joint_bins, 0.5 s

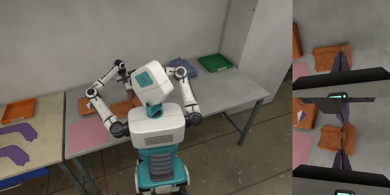R joints 126 -2 -95 84 -66 76 73, 410 133 974, 24 18 -95, 24 -96 -12, 4. L joints 113 33 -90 79 105 -96 -119, 538 169 971, 13 -9 -99, 22 -97 12, 4. Torso joints 214. Base. Camera -679 79 1936, 74 -4 -67, -12 -99 -8

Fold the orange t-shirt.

131 147 123 144 127 129 141 6 128 99 126 104 132 132 115 5 127 128 128 146
